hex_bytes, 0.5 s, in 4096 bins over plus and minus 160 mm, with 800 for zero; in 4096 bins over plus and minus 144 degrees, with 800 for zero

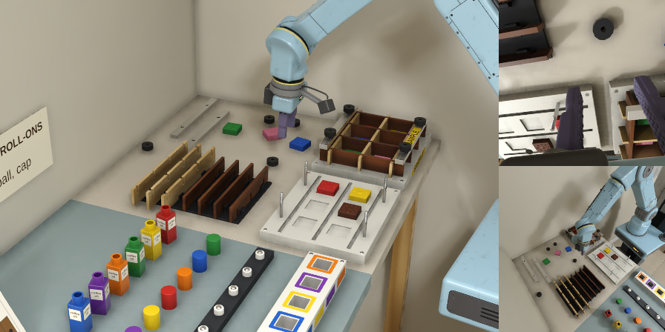R 75 752 1525, -6 100 2, 35 0 94, 45. Camera 855, 0 48 88, 100 -1 0

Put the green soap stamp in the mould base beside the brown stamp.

C74BC686C80480B7EE600
